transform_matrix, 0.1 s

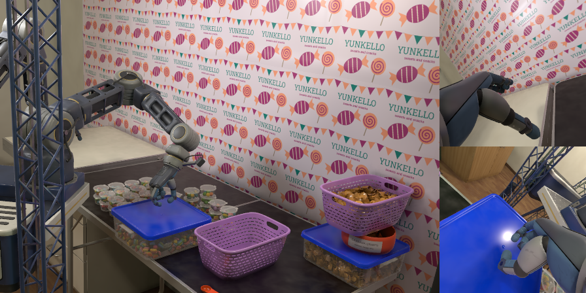R 235 -477 112, -7 -14 -99, -71 70 -5, 12, tips 14 22 90, 14 57 92, 6 37 62, -8 34 55. L 719 -59 197, 44 -49 -75, -82 11 -56, 81, tips 13 11 103, 18 -89 104, 3 -89 105, -11 -90 102. Camera -1113 -718 688, 96 6 -27, 8 -99 7
right matrix: -0.699 -0.711 -0.073 0.235 -0.698 0.701 -0.144 -0.477 0.154 -0.050 -0.987 0.112; gripper: 0.012; thumb: 0.014 0.022 0.090; index: 0.014 0.057 0.092; middle: 0.006 0.037 0.062; ring: -0.008 0.034 0.055
left matrix: -0.354 -0.823 0.444 0.719 -0.867 0.111 -0.486 -0.059 0.351 -0.557 -0.753 0.197; gripper: 0.081; thumb: 0.013 0.011 0.103; index: 0.018 -0.089 0.104; middle: 0.003 -0.089 0.105; ring: -0.011 -0.090 0.102

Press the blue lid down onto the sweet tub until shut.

right matrix: -0.704 -0.709 -0.045 0.227 -0.694 0.700 -0.169 -0.469 0.151 -0.088 -0.985 0.095; gripper: 0.013; thumb: 0.015 0.021 0.090; index: 0.015 0.057 0.092
left matrix: -0.354 -0.823 0.444 0.719 -0.867 0.111 -0.486 -0.059 0.351 -0.557 -0.753 0.196; thumb: 0.013 0.010 0.104
